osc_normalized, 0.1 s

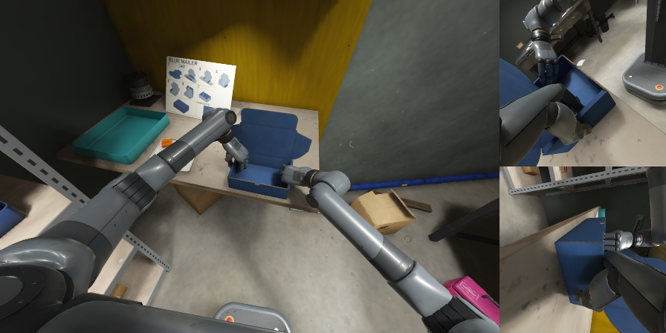R 617 -82 883, 74 2 -67, 4 100 6, 4, tips 17 35 123, 24 55 124, 6 55 125, -13 56 121. L 613 141 891, 3 15 -99, 26 95 15, 4, tips 17 -35 123, 24 -57 124, 6 -54 124, -13 -51 121. Base. Head 8 48. Camera 128 11 1457, 66 9 -74, 14 -99 0

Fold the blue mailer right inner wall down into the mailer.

[0.027, -0.003, 0.001, 0.000, 0.000, 0.000, 1.00, 0.000, 0.000, 0.000, 0.000, 0.000, 0.000, 0.000, 0.000, 0.000, 0.000, 0.000, 0.000, 0.027, -0.003, 0.000, 0.000, 0.000, 0.000, 1.00, 0.000, 0.000, 0.000, 0.000, 0.000, 0.000, 0.000, 0.000, 0.000, 0.000, 0.000, 0.000, 0.000, 0.000, 0.000, 0.000, 0.000]
